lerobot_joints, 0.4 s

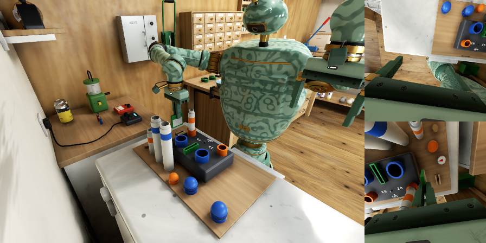R joints 120 47 -104 116 134 -102 109, 441 -196 157, 0 0 -100, -17 -99 0, 7. L joints 139 59 -99 111 160 -126 83, 423 278 310, 9 -3 -100, -27 -96 0, 110. Torso joints 284. Camera 940 298 516, -64 -59 -49, -67 74 -4
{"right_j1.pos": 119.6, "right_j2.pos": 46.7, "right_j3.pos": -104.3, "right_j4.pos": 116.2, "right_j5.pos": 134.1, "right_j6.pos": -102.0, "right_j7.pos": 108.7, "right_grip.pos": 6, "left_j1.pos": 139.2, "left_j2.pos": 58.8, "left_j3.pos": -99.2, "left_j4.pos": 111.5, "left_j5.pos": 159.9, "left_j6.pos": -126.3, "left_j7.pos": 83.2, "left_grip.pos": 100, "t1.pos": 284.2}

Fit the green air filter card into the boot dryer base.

{"right_j1.pos": 118.9, "right_j2.pos": 28.7, "right_j3.pos": -102.7, "right_j4.pos": 97.6, "right_j5.pos": 137.9, "right_j6.pos": -102.2, "right_j7.pos": 107.9, "right_grip.pos": 4, "left_j1.pos": 139.2, "left_j2.pos": 58.8, "left_j3.pos": -99.1, "left_j4.pos": 111.5, "left_j5.pos": 159.9, "left_j6.pos": -126.3, "left_j7.pos": 83.2, "left_grip.pos": 100, "t1.pos": 284.2}
